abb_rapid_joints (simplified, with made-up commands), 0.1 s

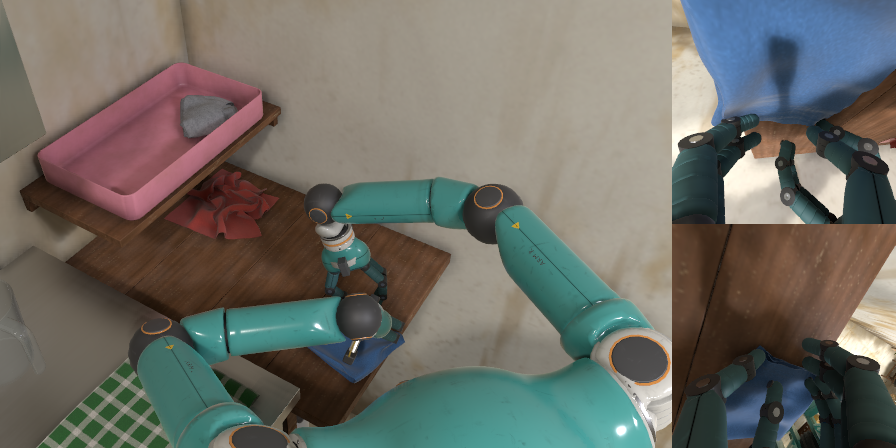R joints 109 21 -97 57 -75 92 -16, 520 -45 847, -20 -28 -94, -27 -90 33, 40, tips 0 -30 146, 12 28 147, -12 28 146. L joints 80 36 -73 119 -148 78 147, 465 -45 850, 55 -31 -78, 65 75 16, 50, tips 0 34 145, 12 -35 146, -12 -33 147. Torso joints 443. Base. Camera -289 255 1848, 70 -21 -68, -27 -96 2
T_ROB_R: MoveAbsJ [109.0,21.4,-96.6,57.2,-75.3,92.1,-16.3], v10, fine, tool0;
T_ROB_R: g_MoveTo 40.3;
T_ROB_R: Set_thumb [0.0,-29.6,145.8];
T_ROB_R: Set_index [11.5,27.7,146.9];
T_ROB_R: Set_middle [-11.5,28.0,146.4];
T_ROB_L: MoveAbsJ [80.4,36.3,-72.9,119.1,-148.2,78.1,147.0], v10, fine, tool0;
T_ROB_L: g_MoveTo 50.3;
T_ROB_L: Set_thumb [0.0,33.5,145.1];
T_ROB_L: Set_index [11.5,-34.8,146.2];
T_ROB_L: Set_middle [-11.5,-33.0,146.6];
Set_torso [442.6];
Set_base [0.0,0.0,0.0];

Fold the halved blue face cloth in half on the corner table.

T_ROB_R: MoveAbsJ [109.4,21.2,-96.5,56.4,-75.1,92.6,-16.8], v40, fine, tool0;
T_ROB_R: g_MoveTo 41.6;
T_ROB_R: Set_thumb [0.0,-30.0,146.3];
T_ROB_R: Set_index [11.5,27.4,146.5];
T_ROB_R: Set_middle [-11.5,28.3,146.4];
T_ROB_L: MoveAbsJ [80.3,36.1,-73.2,118.9,-148.4,78.1,147.0], v30, fine, tool0;
T_ROB_L: g_MoveTo 54.1;
T_ROB_L: Set_thumb [0.0,33.8,145.1];
T_ROB_L: Set_index [11.5,-40.8,146.8];
T_ROB_L: Set_middle [-11.5,-33.2,146.6];
Set_base [0.1,-0.1,0.0];
